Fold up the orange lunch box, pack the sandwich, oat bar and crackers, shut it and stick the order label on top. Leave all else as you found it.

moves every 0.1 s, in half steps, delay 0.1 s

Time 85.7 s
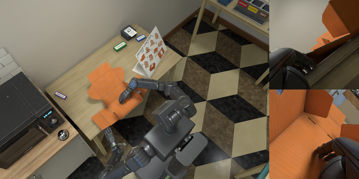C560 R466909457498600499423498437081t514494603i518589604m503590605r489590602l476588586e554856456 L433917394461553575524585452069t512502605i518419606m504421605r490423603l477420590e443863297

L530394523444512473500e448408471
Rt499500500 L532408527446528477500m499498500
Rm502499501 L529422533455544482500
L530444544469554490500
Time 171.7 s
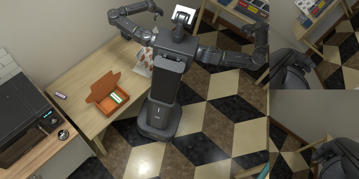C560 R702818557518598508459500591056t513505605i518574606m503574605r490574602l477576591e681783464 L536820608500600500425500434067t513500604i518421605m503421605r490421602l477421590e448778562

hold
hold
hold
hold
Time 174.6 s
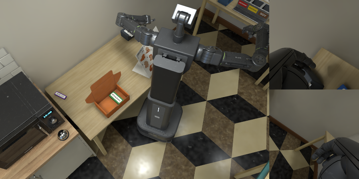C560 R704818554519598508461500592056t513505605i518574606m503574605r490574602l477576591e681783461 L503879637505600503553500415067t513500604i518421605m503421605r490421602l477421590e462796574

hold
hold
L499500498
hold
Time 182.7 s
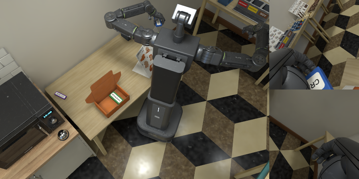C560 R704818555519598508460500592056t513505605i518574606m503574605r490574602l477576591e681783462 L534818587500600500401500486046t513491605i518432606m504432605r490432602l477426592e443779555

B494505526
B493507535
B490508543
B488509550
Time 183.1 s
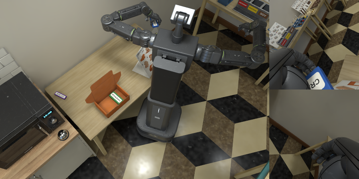C560 R696818563518598509454500589056t513505605i518574606m503574605r490574602l477576591e680783469 L525818584500600500402500479046t514491605i518432606m504432605r490432602l477426592e435779547

B487510558
B486511565
B484512571
B482513576
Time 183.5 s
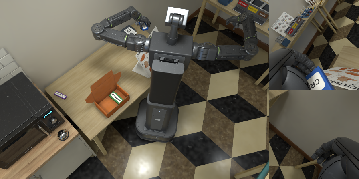C560 R675818582516598512441500581056t513505605i518574606m503574605r490574602l477576591e674783486 L503818575500600500407500464046t514491605i518432606m504432605r490432602l477426592e421779524

B481514580
B481514583
Lt499488498i499507499 B481514585
B480514587
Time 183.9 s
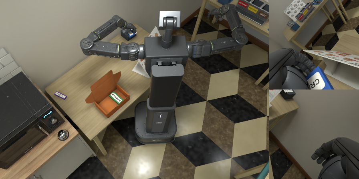C560 R641818602513598515424500565056t513505605i518574606m503574605r490574602l477576591e662783508 L475818557500600500417500444046t514491605i518432606m504432605r490432602l477426592e406779488

B480515588
B480515588
B480514586
B480514583
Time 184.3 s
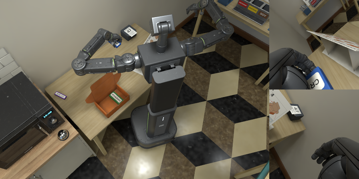C560 R599818615509598518410500545056t513505605i518574606m503574605r490574602l477576591e642783530 L449818530500600500434500425046t513491604i517432605m504432605r490433602l477426592e400779447

B482514579
B483513575
B484512570
B485511565
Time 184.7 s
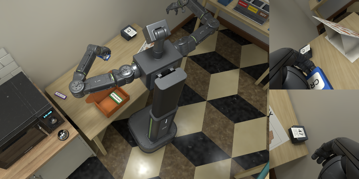C560 R559818617505598520403500523056t513505605i518574606m503574605r490574602l477576591e621783544 L432818500500600500453500412046t513491604i517432605m504432605r490433602l477426592e403779408

B487510558
B489509551
B490507542
B492506534
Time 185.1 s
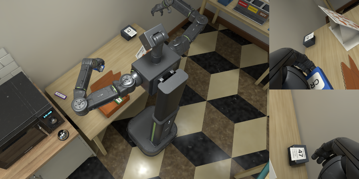C560 R530818613501598520400500506056t513505605i518574606m503574605r490574602l477576591e603783551 L425818476500600500468500405046t513491604i517432605m504432605r490433602l477426592e412779380

B494504525
B497503517
B499501508
B501501506
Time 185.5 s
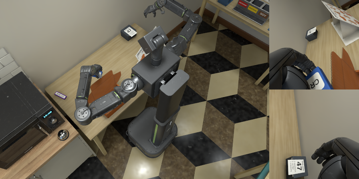C560 R517818609500598520400500498056t513505605i518574606m503574605r490574602l477576591e594783553 L423818464500600500476500403046t513491604i517432605m504432605r490433602l477426592e417779368

B503502510
B505504520
B507506529
B508508538
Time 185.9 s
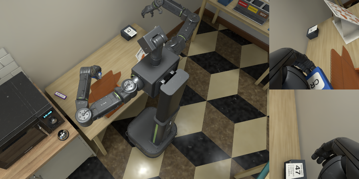C560 R508818609498598520400500494056t513505605i518574606m503574605r490574602l477576591e586783557 L421818460500600500480500402046t513491604i517432605m504432605r490433602l477426592e419779362

B510510547
B512511555
B514512561
B516513567
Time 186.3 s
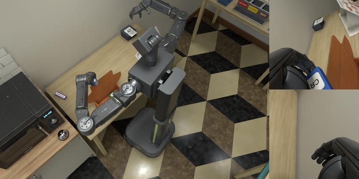C560 R483818605496598520402500482056t513505605i518574606m503574605r490574602l477576591e568783562 L413818447500600500492500400046t513491604i517432605m504432605r490433602l477426592e423779351

B517515573
B517516578
B518517581
Lt498487499i501506499m499503499r501502500 B519517584
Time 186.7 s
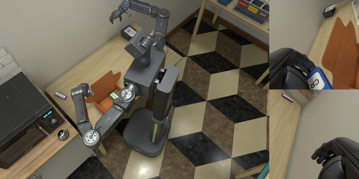C560 R441819593492598519407500463056t513505605i518574606m503574605r490574602l477576591e534783568 L405818424500600500512500401046t513491604i517432605m504432605r490433602l477426592e434779332

B519518586
B519518588
B519518587
Lt501487499r500503500 B519518586
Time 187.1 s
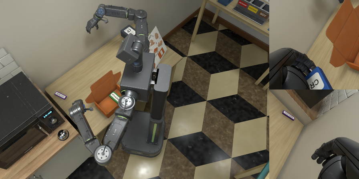C560 R396818566488598516419500441056t513505605i518574606m503574605r490574602l477576591e492783565 L402818394500600500536500407046t512491604i518432605m503432605r490432602l477426592e452779311

B519517584
B519517581
B517516577
B516515572
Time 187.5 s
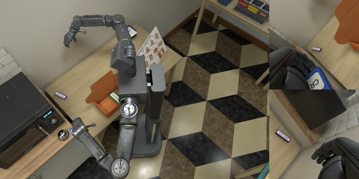C560 R359818530485598513435500424056t513505605i518574606m503574605r490574602l477576591e452783552 L406818364500600500557500418046t513491604i518432605m503432605r490432602l477426592e474779297

B515513567
B514512560
B512510553
B510509545
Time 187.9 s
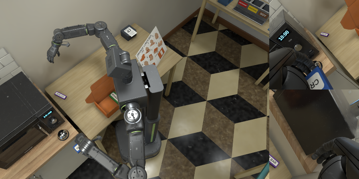C560 R336818496482598510451500413056t513505605i518574606m503574605r490574602l477576591e423783535 L414818342500600500572500430046t513491604i518432605m503432605r490432602l477426592e494779289

B508507537
B507506528
B505504520
B503502510
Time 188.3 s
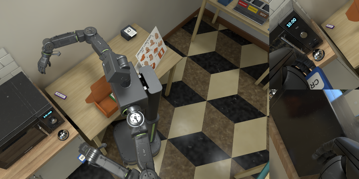C560 R326818474481598508461500408056t513505605i518574606m503574605r490574602l477576591e408783523 L421818330500600500579500439046t513491604i518432605m503432605r490432602l477426592e506779286

hold
hold
hold
hold
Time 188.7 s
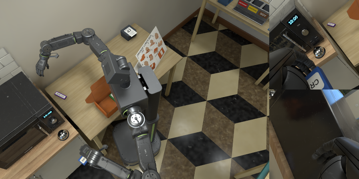C560 R324818471481598507463500407056t513505605i518574606m503574605r490574602l477576591e406783521 L422818328500600500580500440046t513491604i518432605m503432605r490432602l477426592e508779285

L503500499
Lt501487499i499506500r500503500
hold
hold
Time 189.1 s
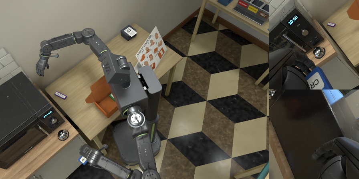C560 R324818471481598507463500407056t513505605i518574606m503574605r490574602l477576591e406783521 L421818328500600500580500440046t513491604i518432605m503432605r490432602l477426592e508779285

R502506501
R501548498501504503500
R497596495503506505500
R496634492503510505500
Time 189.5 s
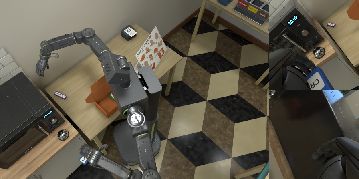C560 R324820471481598507463500407056t513505605i518574606m503574605r490574602l477576591e406783521 L422818328500600500580500440046t514490604i517431605m503432605r490432602l477426592e508779286

R496652492502510507500
R497656495502510507500
R499658496502510507500
R501658498
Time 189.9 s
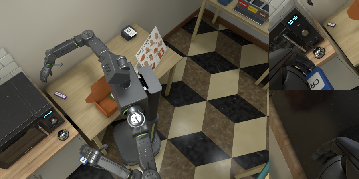C560 R323842470479597510458500409056t513505605i518574606m503575605r490574602l477576591e406787520 L422818328500600500580500440046t514490604i517431605m503432605r490432602l477426592e508779285

R503658497
R503658499
R504660499 Lt499488499
R504660501e479582451
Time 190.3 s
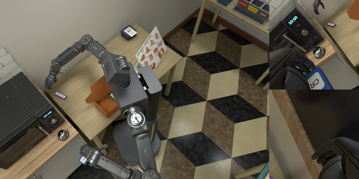C560 R323867469477597511455499411056t513505605i518574606m503575605r490574602l477576591e403796516 L422818328500600500580500440046t514490604i517431605m503432605r490432602l477426592e508779286

R504652501
R504610501
hold
R502522501
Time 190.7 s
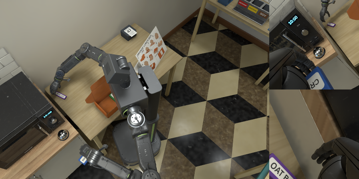C560 R323891469477597511455499411056t513505605i518574606m503575605r490574602l477576591e400809509 L422818328500600500580500440046t513491605i517432605m503432605r490432602l477426592e508779286

R502504501
hold
hold
R501532496
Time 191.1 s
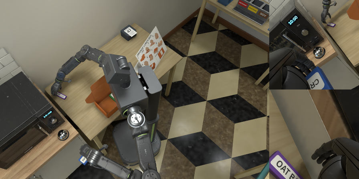C560 R323894469477597511455500411056t513505605i518574606m503575605r490574602l477576591e400811507 L422818328500600500580500440046t513491605i517432605m503432605r490432602l477426592e508779286

R504564493502498501500
R505586491
R504584495
R505560497500498500500 Lt498488499m501503500
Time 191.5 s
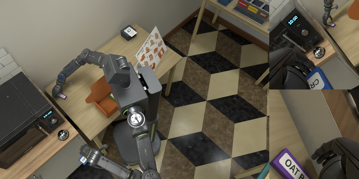C560 R323903468477597511456500410056t513505605i518574606m503575605r490574602l477576591e400817503 L422818328500600500580500440046t513491605i517432605m503432605r490432602l477426592e508779285

hold
hold
Rt500501500i500498500m500497500r500498500l500497500
Rt500504500i500496500m500495500r500495500l500494500
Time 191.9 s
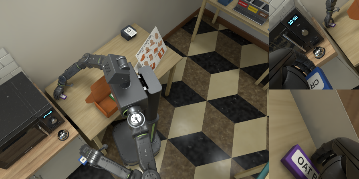C560 R323909468477597511456500410056t513505605i518574606m503574605r490574602l477576591e400823498 L422818328500600500580500440047t512491605i517432605m503432605r490432602l477426592e508779286

Rm500495500
Ri500496500m500495500r500495500l500495500
Rt500503500i500496500m500495500r500495500l500494500
Rt500504500i500496500m500495500r500495500l500494500
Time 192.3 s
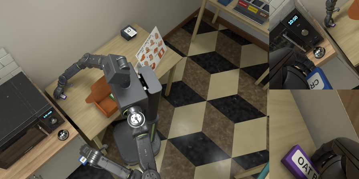C560 R323909468477597511456500410048t513509605i517570606m503568605r490569602l477569592e400823498 L422818328500600500580500440047t512491605i517432605m503432605r490432602l477426592e508779286

Ri500495500m500495500r500495500l500494500 Lt501487499
Rt500504500i500495500m500495500r500495500l500494500
Rt500504500i500495500m500495500r500495500l500494500
Rt500505500i500494500m500495500r500495500l500495500
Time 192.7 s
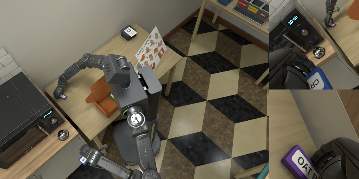C560 R323909468477597511456500410038t513513605i517564606m503562605r490562602l477561592e400823498 L422818328500600500580500440046t513491605i517432605m503432605r490432602l477426592e508779286

Rt500505500i500494500m500495500r500495500l500495500
Rt500500499i500494500m500500499r500494500l500495500
Rt500502499i500498499m500499499l500499500
Rt500508499i500497499m500498499r500499500
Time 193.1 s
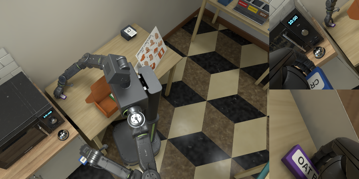C560 R323909468477597511456500410034t513513605i517560606m503560605r490557603l476554592e400823498 L422818328500600500580500440046t513491605i517432605m503432605r490432602l477426592e508779286

Rt500514498i500496499m500497500r500499499
Rt500516498i500494499m500497500r500498499
Rm500496499r500498499
Ri500493499
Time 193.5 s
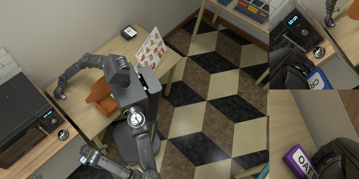C560 R323909468477597511456500410031t513516605i517560605m503559605r490556602l476556592e400823498 L422818328500600500580500440046t513491605i517432605m503432605r490432602l477426592e508779285

hold
Rr500499500
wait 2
R500464500
R501428503
R503386505e498410569
R510360508
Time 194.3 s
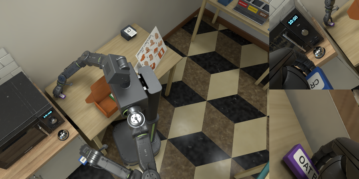C560 R323903468477597511456500410031t513516605i517560606m503559605r490556602l476556592e400820501 L421818328500600500580500440046t513491605i517432605m503432605r490432602l477426592e508779285

R515344505500496500500
R521338501500490500500
R525336496498484499500
R530334491498480499500
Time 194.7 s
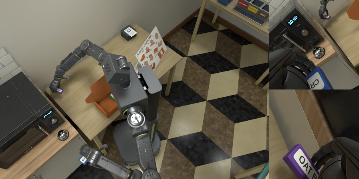C560 R325879469476596511459500409031t513516605i517560606m503559605r490556602l476556592e401803513 L422818328500600500580500440046t513491605i517432605m503432605r490432602l477426592e508779286

R535334484498478499500
R539338479501478498500
R541348472501478498500
R542356463501478498500
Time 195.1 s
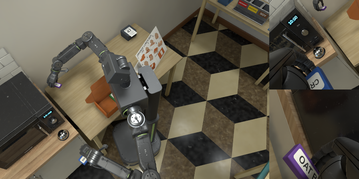C560 R330854466475596508469500405031t513516605i517560606m503559605r490556602l476556592e406790520 L422818328500600500580500440046t513491605i517432605m503432605r490432602l477426592e508779285

R546372444499476497500t499513497m501495498
R551384424497476495500
R556396403498474493500
R561402388498474493500
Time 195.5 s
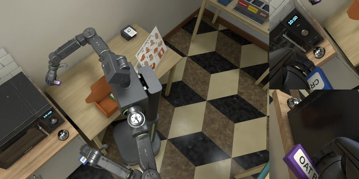C560 R337834457476597505481500402031t512516605i517560606m504560605r490556602l476556592e409784523 L422818328500600500580500440046t513491605i517432605m503432605r490432602l477426592e508779285

R564408374500476494500e451516464
R564416372499478496500e443520456
R547440404499484496500e453514463
R529466444499490497500t501512498m500494498
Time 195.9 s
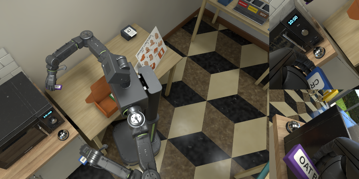C560 R346821438478598502494501400031t512516604i518560606m504560605r490556602l476556592e403786518 L422818328500600500580500440046t513491605i517432605m503432605r490432602l477426592e508779285

hold
hold
hold
hold
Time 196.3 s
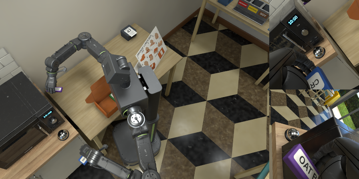C560 R349818434479598501497500400031t513516605i518560606m504559605r490556602l476556592e399787515 L422818328500600500580500440046t513491605i517432605m503432605r490432602l477426592e508779286

R502498501
hold
B498502496
B496505488
B492509477
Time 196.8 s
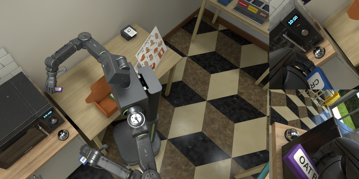C560 R349818434479598501496500400031t513516605i518560606m504559605r490556602l476556592e400787515 L421818328500600500580500440046t513491605i517432605m503432605r490432602l477426592e508779285

B489513468
B486516460
B484520452
Li501506500m499504499r500503499 B481523444
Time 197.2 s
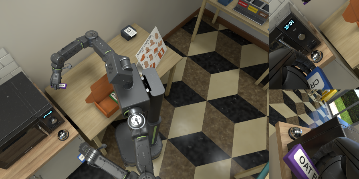C560 R356818443479598502488500401031t513516605i518560606m504559605r490556602l476556592e414787520 L420818331500600500575500434046t513491605i517432605m503432605r490432602l477426592e503779281

B479527436
B477529430
B475531425
B474533421
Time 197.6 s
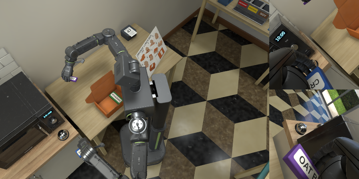C560 R375818458480598506471500404031t513516605i518560606m504559605r490556602l476556592e445787524 L418818338500600500562500421046t513491605i518432606m503432605r490433602l477426592e490779274

B473535418
Rt502513498 B472536415
B471537413
B472537413
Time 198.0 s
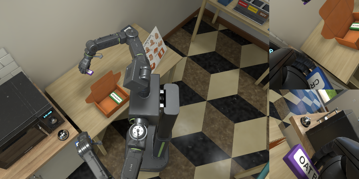C560 R403818474482598510450500414031t513516605i518560606m504559605r490556602l476556592e486787521 L417818346500600500542500409046t513491605i518432606m502432605r490433602l477426592e473779267

B472537414
B473535416
B473534418
B475533422
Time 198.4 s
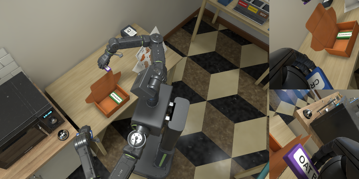C560 R436818482485598514430500429031t514516605i518560606m504559605r490555602l476556592e528787508 L418818355500600500519500402046t513491605i518432606m502432605r490433602l477426592e453779265

B476531427
Rt500513498i500492498m500494498 B478528432
B479525439
B482522446
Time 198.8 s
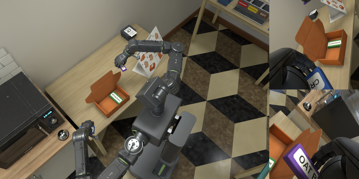C560 R465818483489598517416500445031t514516605i518560606m504559605r490555602l476556592e561787489 L421818362500600500497500400046t513491605i518432606m502432605r490433602l477426592e436779268

B484519455
B487515463
B490511472
B494507481
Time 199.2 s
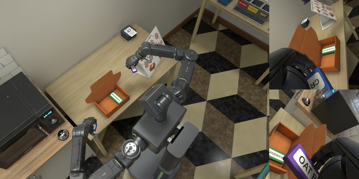C560 R483818480491598519410500457031t513516605i518559605m504559605r490555602l476556592e579787473 L423818367500600500484500401046t513491605i518432606m502432605r490433602l477426592e425779271

B497504490
hold
hold
hold
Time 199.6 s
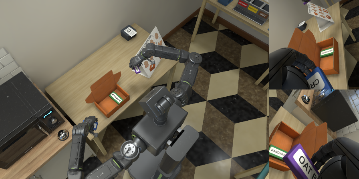C560 R488818479492598519408500460031t513516605i518559605m504559605r490555602l476556592e583787469 L424818368500600500480500402046t513491605i518432606m502432605r490433602l477426592e422779272

Rt499513497i499493498r501501501
hold
hold
Rr500499500
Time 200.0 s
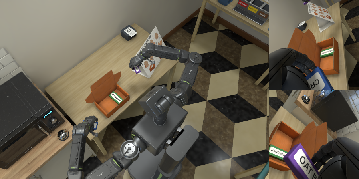C560 R488818479492598519408500460031t513516605i517559605m504559605r490556603l476556592e584787469 L424818368500600500480500402046t513491605i518432606m502432605r490433602l477426592e423779272

Lt499488499m501503499r500502500
hold
hold
hold
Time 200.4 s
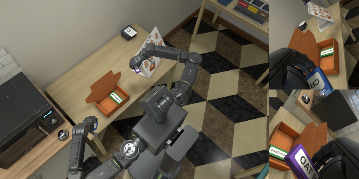C560 R488818479492598519408500460031t512516605i517559605m503559605r490556603l476556592e584787469 L424818368500600500480500402046t513491605i518432606m503432605r489432602l477426592e423779272

R501504499e499508501 L501504499e499506501
R501518499e499522501 L501518499e499520501
R501538499e499540501 L501538499e499540501
R501556499e499556501 L501556499e499556501
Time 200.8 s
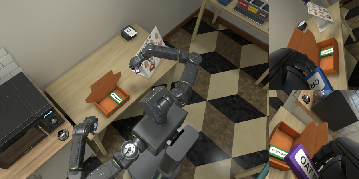C560 R488819479492598519408500460031t512516605i517559605m503559605r490556603l476556592e584788469 L424819368500600500480500402046t513491605i518432606m503432605r489432602l477426592e423780272

R501566499e500564500 L501568499e499564501
R501570499e500566500 L501570499e500566500
R503564497e500566500 L503566497e499564501
R503552497e497560500 L503552497e499560501
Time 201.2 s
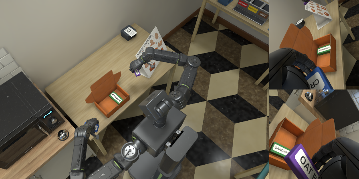C560 R488830479492598519408500460031t512516605i517559605m503559605r490556603l476556592e584797469 L424830368500600500480500402046t513491605i518432606m503432605r489432602l477426592e423789272

R503532497t501513498i500494499e497542500 L501532499i499507499e499544501
Le499524501
R501504499 L501504499
hold
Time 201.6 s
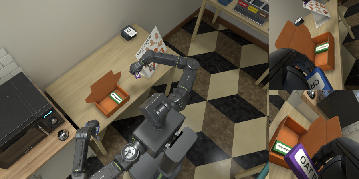C560 R488835479492598519408500460031t513516605i517560605m503559605r490555603l476556592e584804469 L424835368500600500480500402046t513491605i518432605m503432605r489432602l477426592e423797272

Lt501487499
hold
hold
R450510451501492501500
